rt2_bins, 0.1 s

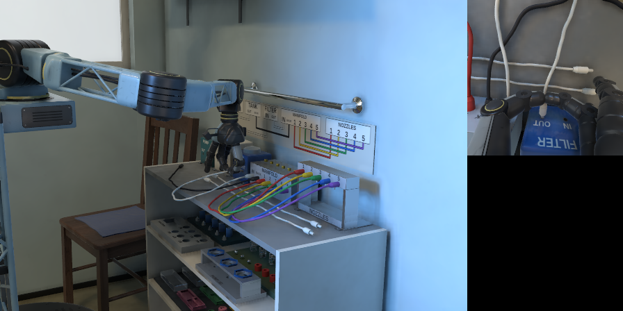R 677 -154 44, 0 0 -100, -2 100 0, 0, tips 0 -11 158, 30 98 175, 0 7 160, -30 94 176. Camera -270 -1702 491, 52 83 -21, 85 -53 0

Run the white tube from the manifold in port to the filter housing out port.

0 128 127 128 128 128 128 255 128 128 128 128 128 128 128 128 128 128 128 128
